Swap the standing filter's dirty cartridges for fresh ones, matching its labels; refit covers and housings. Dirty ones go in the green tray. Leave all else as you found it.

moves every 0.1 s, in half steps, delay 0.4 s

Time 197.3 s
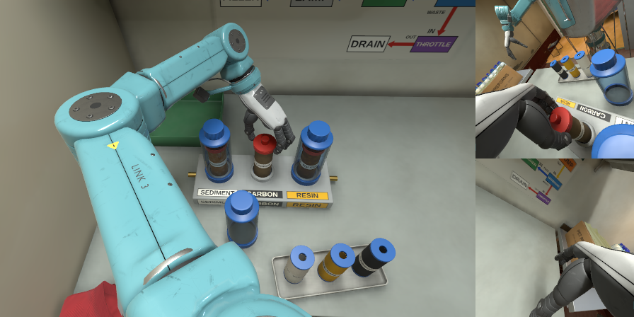C554 R625604285500600500554500584096t515488623i521606624m504606625e666557215 L510627352500600500416500554049t515486625i521421626m504422625e456568309

L500494500t502474494i500517496m500508498
L500484500t502473494i499519496m500511498
L500474500
L500468500
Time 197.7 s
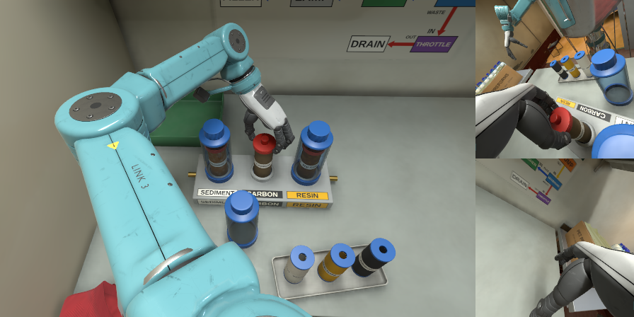C554 R625604285500600500554500584096t515488623i521606624m504606625e666557215 L510627352500600500416500554046t515484624i521422626m504423625e456568309

L500472500
L500480500
L500490500
L500496500
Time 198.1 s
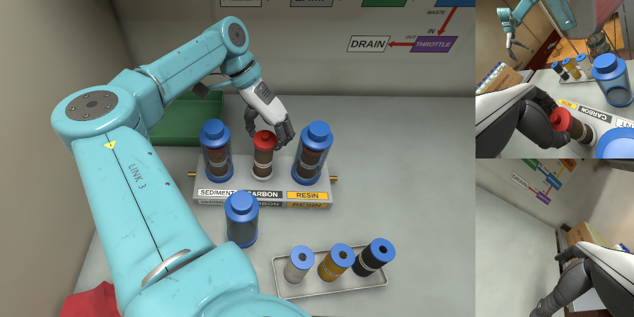C554 R625604285500600500554500584096t515488623i521606624m504606625e666557215 L510623352500600500416500554045t515484624i521423625m504424625e455567309

hold
hold
hold
L496490498
